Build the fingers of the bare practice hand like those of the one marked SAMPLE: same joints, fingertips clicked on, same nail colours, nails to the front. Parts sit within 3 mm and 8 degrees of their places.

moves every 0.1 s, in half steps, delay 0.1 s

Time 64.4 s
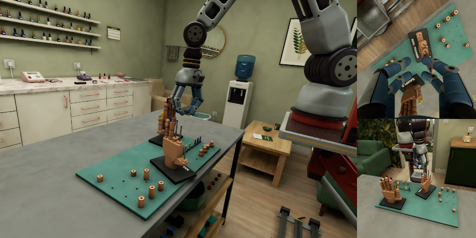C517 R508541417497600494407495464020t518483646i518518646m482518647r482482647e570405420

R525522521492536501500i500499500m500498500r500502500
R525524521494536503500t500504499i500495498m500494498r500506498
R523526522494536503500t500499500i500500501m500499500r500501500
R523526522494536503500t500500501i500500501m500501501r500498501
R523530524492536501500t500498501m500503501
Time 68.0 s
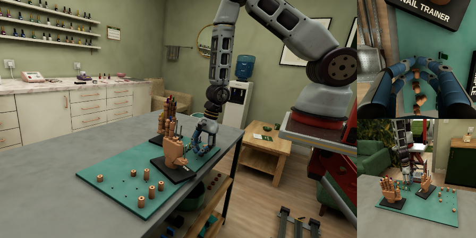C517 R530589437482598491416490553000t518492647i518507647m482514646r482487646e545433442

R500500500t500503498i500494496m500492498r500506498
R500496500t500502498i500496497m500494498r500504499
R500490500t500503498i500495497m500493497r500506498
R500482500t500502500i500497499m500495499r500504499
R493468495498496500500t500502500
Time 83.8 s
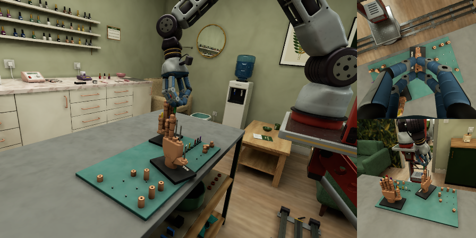C517 R501533412520594472423498436000t518493646i518507646m482508647r482493647e560413425

R498514498
R498510498
R498506498
hold
hold
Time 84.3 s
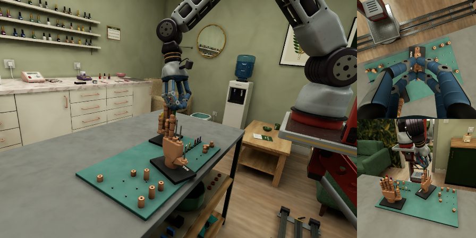C517 R501536411520594472424497435000t518493646i518507646m482508647r482493647e559414425

hold
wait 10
R500502500
R502506500
R502510500
R500512498504500496500
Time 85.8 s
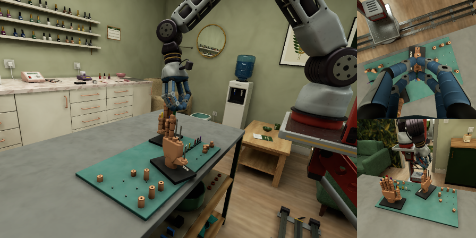C517 R501537411520594472424497436000t518493646i518507646m482508647r482493647e558414425

R498514498505500493500
hold
hold
hold
hold
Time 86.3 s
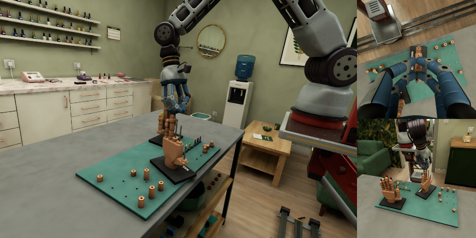C517 R501539411523594474424501436000t518493646i518507646m482508647r482493647e556416424

hold
Rt500498500i500501499m500499498r500501498
Rt500492501i500508501m500507500r500493500
Rt500488501i500513501m500511500r500488500
Rt500489501m500512501r500488501
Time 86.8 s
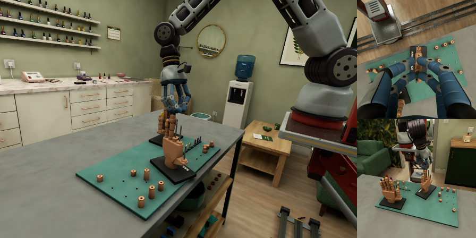C517 R501539411523594474424501436006t518489646i518510646m482511646r482490646e556416424

Rm500508500
Rm500503500
Rm500501500
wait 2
R500498500
R500482500
R495466495502500500500
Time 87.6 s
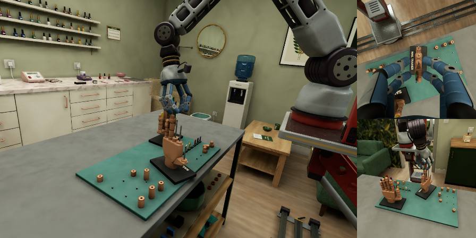C517 R501539411523594474424501436024t518480647i518520647m482520646r482480647e557416424

R481464474507500505500
R462480450513502511500
R454506435520502516500
R452534435522502520500
R454552435525504521500
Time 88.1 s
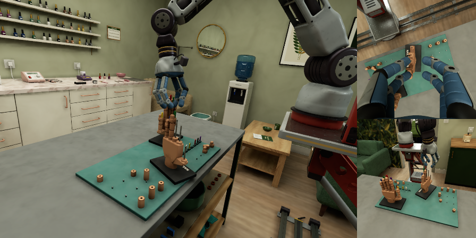C517 R494535402515598484423502436024t518480647i518520647m482520646r482480647e558415415

R455558439523504522500
R462566446518502516500
R469576459511502511500
R476586471507502507500
R484590482
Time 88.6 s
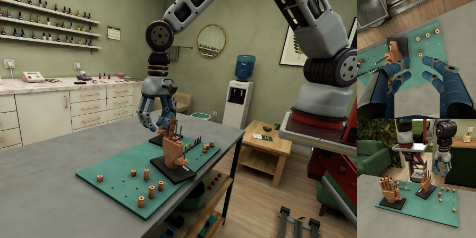C517 R484549389502600499421501438024t518480647i518520647m482520646r482480647e551423404

R493594491
R498594496
R500588498
R500578500
R502558500
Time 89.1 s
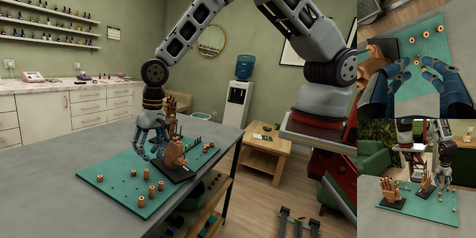C517 R482575387500600500421500439024t518480647i518520647m482520646r482480647e540441400

R502540500
R500522500
R498512500
R500506500
hold
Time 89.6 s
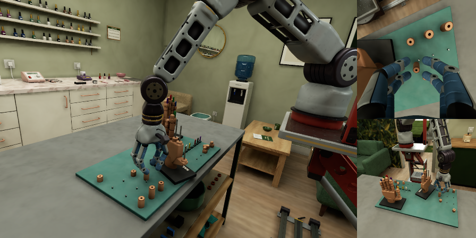C517 R482582387500600500421500439024t518480647i518520647m482520646r482480647e538445400

hold
hold
hold
R500520502
R502540502t500502500i500498500m500499500r500503500
R502540500t500506500i500495500m500495500r500506500
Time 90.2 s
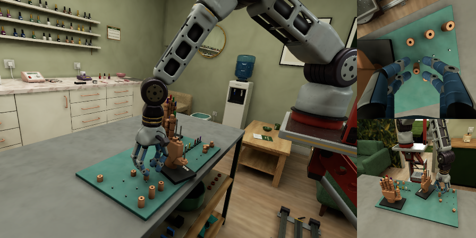C517 R482587387500600500421500439024t518480647i518520647m482520646r482480647e537448399

R502520498t500505500
R500508500m500495500
Rt500504499i500494498m500495499r500506498
Rt500501500i500499500m500498500r500501499
Rm500498500
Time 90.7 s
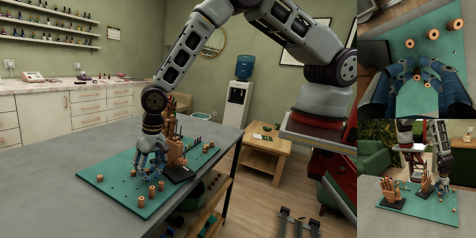C517 R482590387500600500421500439011t518487646i518513646m482516647r482485647e536450399

hold
R500494500t500499500i500501500m500497500r500502500
R500482500
R500462500m500497499
R500440500r500503499
R504420504
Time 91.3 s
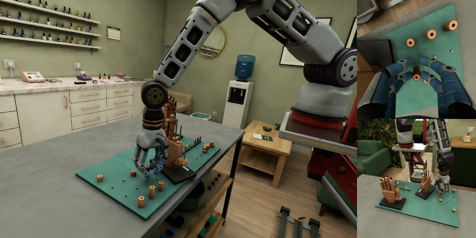C517 R482583387500600500421500439013t518486647i518514647m482515647r482484647e538444400

R509404507
R518398514r500504499
R525398521r500504498
R536402532m500497498
R545408539
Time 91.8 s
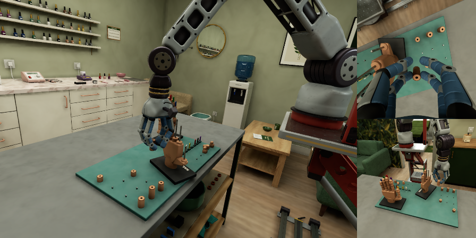C517 R487558391500600500421499439013t518486647i518514647m482516647r482485647e550425404

R549412543m500496498r500504499
R551414544m500496499
R549420543
R545430539
R536452530m500495499
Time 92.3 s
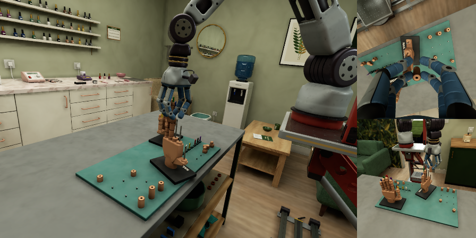C517 R500537402499600500421499439013t518486647i518514647m482515647r482485647e567408412

R527474523
R516492514
R507502507r500505499
R502506502r500505498
hold
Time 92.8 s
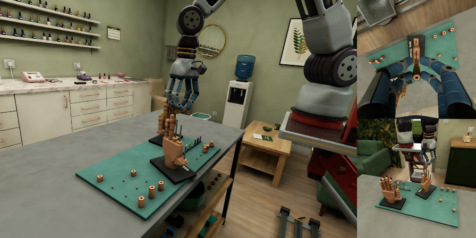C517 R504534405500600500421500439013t518486647i518514647m482515647r482485647e570405413

Rm500495498
hold
hold
hold
R502516498498500502500m500494498r500506498
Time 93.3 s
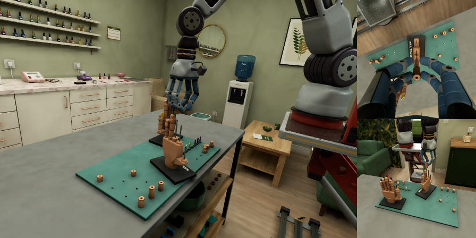C517 R504534405500600500421500439013t518486647i518514647m482515647r482485647e570405413

R504530496498500504500
R504532496
R502526498498500502500
R500532500
R500542502
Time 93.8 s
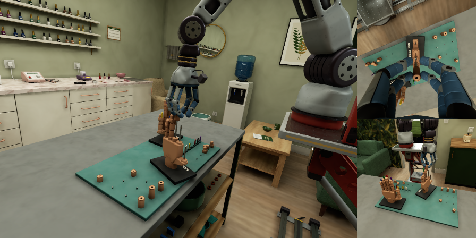C517 R504541405498600498421497439013t518486647i518514647m482515647r482485647e567407413

R500548500
R500550500
R500552500
R502548500t500498500i500502500m500496498r500505498
R500534500t500495500i500505500m500500499r500501499
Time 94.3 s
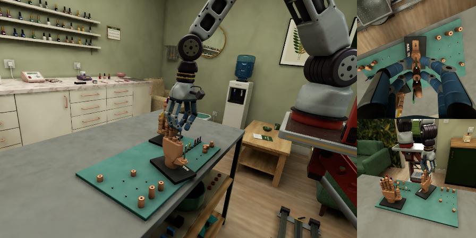C517 R504554405498600498421497439014t518485647i518515647m482515647r482485647e559414412

R500518500t500492500i500508500m500504499r500496499
Ri500507500m500505499r500495499
Rm500506499r500494499
Rm500505501r500495501
hold
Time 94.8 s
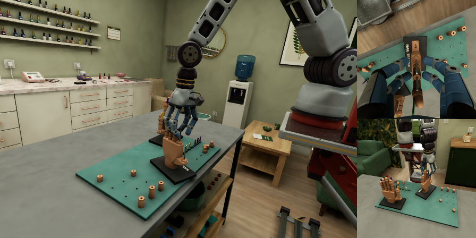C517 R504556405498600498421497439029t518477647i518523647m482521645r482479645e558415412

Rr500498501
R500490500
R500472500
R500446498
R498422496
R492420483t500501500
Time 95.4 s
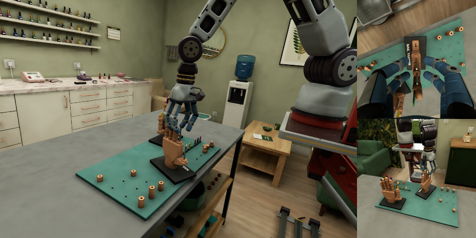C517 R504549405498600498421497439030t518477647i518523647m482523647r482477646e564410413

R483440460500502498500t500504499i500494499m500494499r500505499
R475486440502504498500t500502500i500499500m500499500r500501500
R470532433502506498500t500502500i500498500m500498500r500502500
R470566431t500505499i500494498m500494498r500506498
R470576431500506500500t500500501i500499500m500499500r500501500
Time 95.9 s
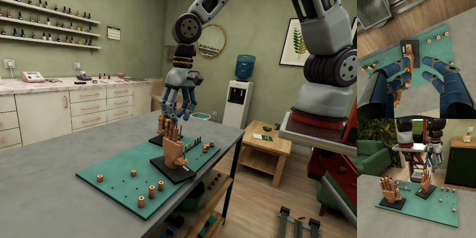C517 R499544392499600499419499441025t518480646i518520646m482520646r482480646e561413405

R470576431500508500500t500499500
R470576431500508500500i500503501m500503501
R470576431500506500500
R470574431500506500500
R470574431500508500500
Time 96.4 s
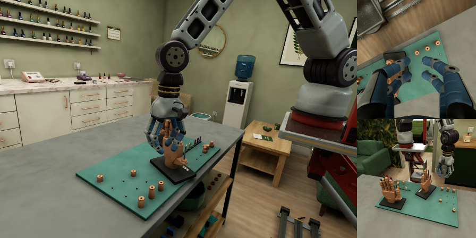C517 R492561376500600500416500445024t518480646i518520646m482519646r482481646e551426395

R470576431500506500500
R472572435500504500500
R475564442500504500500
R481550456
R487538471
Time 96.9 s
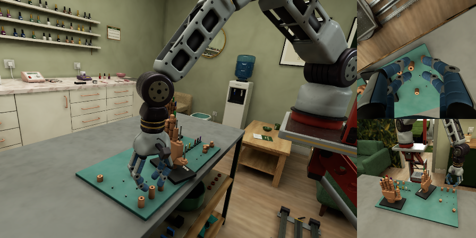C517 R485581358501600501413501450024t518480646i518520646m482520646r482481646e542448382

R494524483
R497512490
R498506496
R498502498
hold
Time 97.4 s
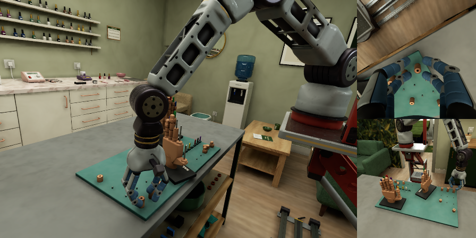C517 R483585355500600500413501450024t518480646i518520646m482520646r482481646e541452381

R500500500
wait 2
R500520500
R498536498498502502500t500501500i500499500m500499500r500501500
R498536498t500504500i500496500m500496500r500504500
R500520500
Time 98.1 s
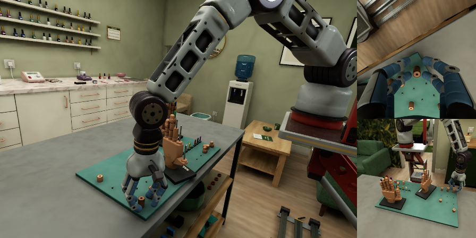C517 R483591355500600500413499451022t518481646i518519646m482519646r482482646e539456380

R500508500t500504500i500496500m500496500r500504500
Rt500502499i500497499m500496499r500503499
Rt500505498i500492497m500492497r500508497
Rt500508497i500488495m500487495r500512495
Ri500490496
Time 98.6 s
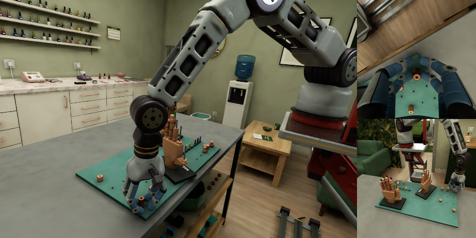C517 R483592355499600500413499451009t518487645i518512645m482515646r482485646e539457380

Ri500494498
R500494500i500498500m500489496
R500484500t500494503i500509504m500500501r500500501
R503466510i500509504
R511450525r500500501
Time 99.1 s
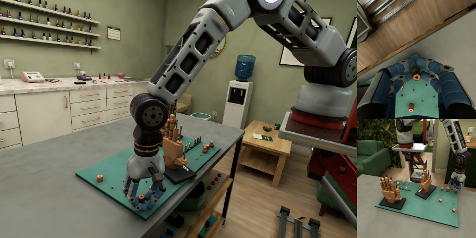C517 R483590355499600500413499451004t518489645i518509644m482516646r482485646e539456380

R517434544500498500500
R525426558500496500500m500498500r500502500
R528420567502494498500
R530420571502492498500r500503500
R531422573500492500500m500497499
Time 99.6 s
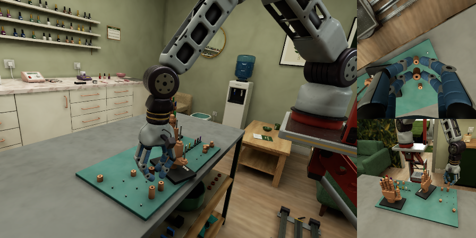C517 R489570370500600500415500447013t518486647i518514646m482516647r482484647e546435390

R533422575500494500500
R533422573500494500500r500503499
R533424573502492498500m500497499
R531424575502492498500
R531426575502492498500m500496499
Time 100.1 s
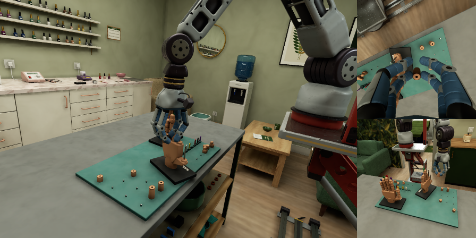C517 R497550389499600500418499442013t518486647i518514646m482516647r482485647e558416403

R530430571500494500500r500504498
R527442563500496500500
R522458552
R517474538502498498500m500496498
R509488523
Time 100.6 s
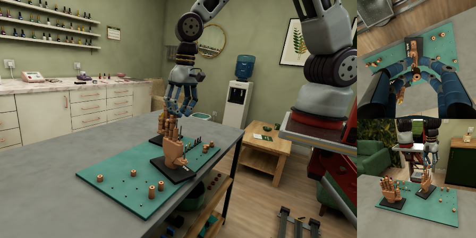C517 R503537404499600500420499439013t518486647i518514646m482515647r482485647e569406412

R505500511m500495498
R502504504
R500504502
hold
Rr500505498
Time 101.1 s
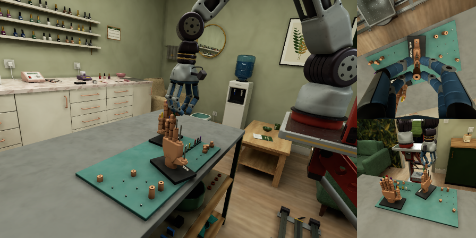C517 R504537405500600500421500439013t518486647i518514646m482515647r482485647e569406413

hold
Rm500495498
hold
hold
R502510498m500494498
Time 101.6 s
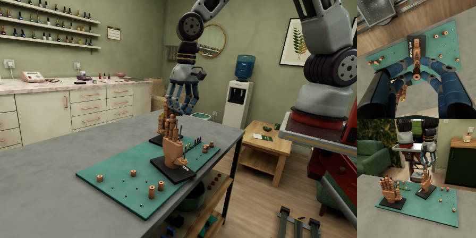C517 R504537405500600500421500439013t518486647i518514646m482515646r482485647e569406413

R504520496
R502524496
R500524498
R500536500
R500548500t500498500i500502500m500496499r500503499
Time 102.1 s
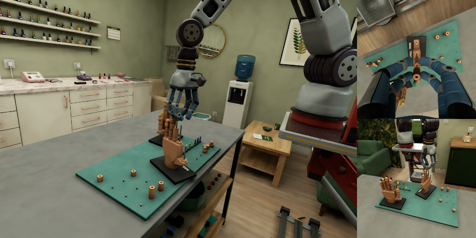C517 R504544405500600500421500439013t518486647i518514646m482515646r482485647e565409412

R500542500t500494500i500506500m500500499r500499499
R500522500t500492500i500508500m500505499r500495499
Rm500506499r500494499
Rm500506499r500494500
Rm500505501
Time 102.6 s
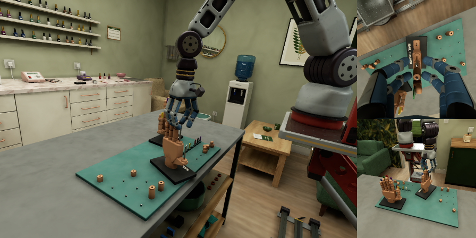C517 R504549405500600500421500439028t518478647i518522646m482519646r482480646e562412412

Rm500503501
Rr500499501
R500490500r500499501
R500472500
R505446505500502500500
R512426515498504500500
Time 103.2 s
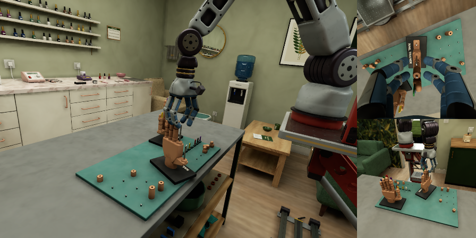C517 R504546405500600500421500439029t518477647i518522646m482523646r482477647e565409412

R526430533496512502500t500504500i500497500m500497500r500504500
R542456553494524503500t500505500i500496500m500495500r500505500
R550490565492534501500t500505500i500496500r500505500
R550514563492538501500t500503500i500496500m500495500r500504500
R543530557492538503500t500504499i500495499m500495499r500506498
